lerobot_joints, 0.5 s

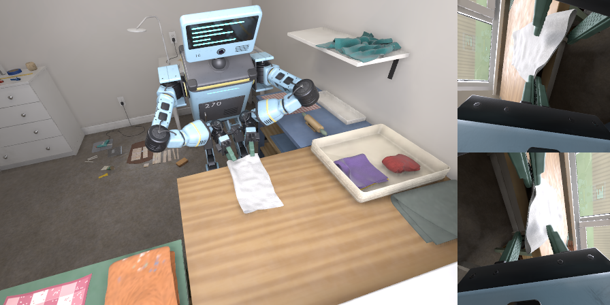R joints 111 22 -116 133 -5 -99 22, 465 -40 764, 90 19 -40, 40 0 91, 51. L joints 127 19 -128 136 4 -96 37, 469 54 783, 89 -20 -40, -41 1 -91, 3. Torso joints 282. Base. Camera 1275 -209 1488, -77 14 -63, 25 96 -8
{"right_j1.pos": 110.8, "right_j2.pos": 22.4, "right_j3.pos": -115.6, "right_j4.pos": 133.0, "right_j5.pos": -4.8, "right_j6.pos": -98.7, "right_j7.pos": 22.4, "right_grip.pos": 46, "left_j1.pos": 127.5, "left_j2.pos": 18.6, "left_j3.pos": -127.5, "left_j4.pos": 136.4, "left_j5.pos": 3.8, "left_j6.pos": -96.5, "left_j7.pos": 36.8, "left_grip.pos": 2, "t1.pos": 282.4, "forward.pos": 0.0, "left.pos": 0.0, "turn_left.pos": 0.0}

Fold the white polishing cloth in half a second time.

{"right_j1.pos": 113.2, "right_j2.pos": 22.9, "right_j3.pos": -114.2, "right_j4.pos": 134.3, "right_j5.pos": -1.9, "right_j6.pos": -98.6, "right_j7.pos": 21.9, "right_grip.pos": 46, "left_j1.pos": 127.4, "left_j2.pos": 18.6, "left_j3.pos": -127.5, "left_j4.pos": 136.3, "left_j5.pos": 3.8, "left_j6.pos": -96.4, "left_j7.pos": 36.8, "left_grip.pos": 0, "t1.pos": 282.8, "forward.pos": 0.1, "left.pos": 0.0, "turn_left.pos": 0.0}
